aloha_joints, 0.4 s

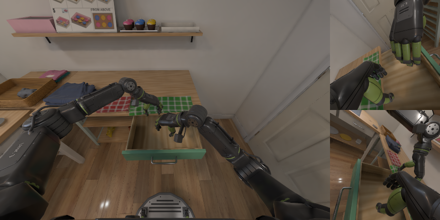R joints 34 21 -41 118 45 -81 -1, 419 2 947, 7 9 -99, 50 86 11, 54, tips 15 12 124, 21 81 125, 4 82 125, -13 82 122, -27 84 109. L joints 74 31 -75 80 93 -62 -30, 540 70 954, -2 3 -100, -28 96 3, 54, tips 15 -12 125, 21 -81 126, 4 -81 125, -13 -82 122, -27 -84 109. Torso joints 460. Base. Head 0 46. Camera 105 1 1430, 70 0 -72, 0 -100 0
[1.283, 0.548, -1.317, 1.402, 1.617, -1.089, -0.530, 0.56, 0.015, -0.012, 0.125, 0.021, -0.081, 0.126, 0.004, -0.081, 0.125, -0.013, -0.082, 0.122, -0.027, -0.084, 0.109, 0.596, 0.363, -0.716, 2.052, 0.789, -1.409, -0.024, 0.56, 0.015, 0.012, 0.124, 0.021, 0.081, 0.125, 0.004, 0.082, 0.125, -0.013, 0.082, 0.122, -0.027, 0.084, 0.109, 0.460, 0.000, 0.000, 0.000, 0.001, 0.799]

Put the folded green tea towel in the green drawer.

[1.283, 0.435, -1.289, 1.224, 1.685, -1.138, -0.742, 0.56, 0.015, -0.012, 0.125, 0.021, -0.081, 0.126, 0.004, -0.082, 0.125, -0.013, -0.082, 0.122, -0.027, -0.083, 0.109, 0.724, 0.330, -0.743, 1.850, 1.009, -1.417, -0.294, 0.56, 0.015, 0.012, 0.124, 0.021, 0.081, 0.125, 0.004, 0.082, 0.125, -0.013, 0.082, 0.121, -0.027, 0.084, 0.109, 0.460, 0.000, 0.000, 0.000, 0.002, 0.799]
